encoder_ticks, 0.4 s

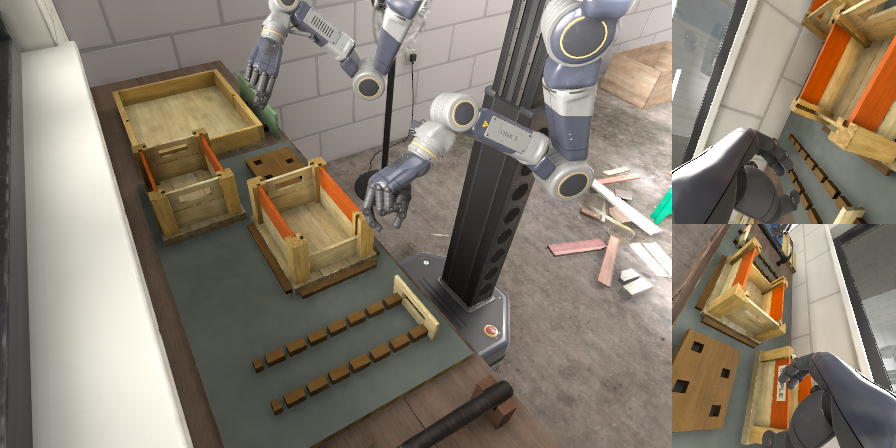R joints 53 26 -18 104 50 -103 -84, 455 -350 1027, 36 -19 -91, 46 89 0, 61, tips 15 9 124, 24 84 126, 6 84 125, -10 40 66, -22 39 60. L joints -43 -10 21 127 -21 -75 -2, 410 177 982, 22 36 -91, -95 27 -12, 24, tips 15 -27 124, 24 -67 125, 7 -66 125, -10 -40 66, -22 -39 59. Torso joints 678. Base. Camera 783 668 1550, -34 -65 -68, -88 48 -1
2650,2348,1848,3227,2611,874,1096,61,15,9,124,24,84,126,6,84,125,-10,40,66,-22,39,60,1564,1935,2286,3493,1804,1196,2024,24,15,-27,124,24,-67,125,7,-66,125,-10,-40,66,-22,-39,59,678,0,0,2048

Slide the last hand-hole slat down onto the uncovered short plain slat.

2650,2348,1848,3227,2611,874,1096,60,15,9,124,24,85,126,6,84,125,-10,40,66,-21,39,60,1644,1905,2345,3427,1850,1222,2059,25,14,-27,124,24,-67,125,7,-66,125,-10,-40,66,-21,-39,59,678,0,0,2048
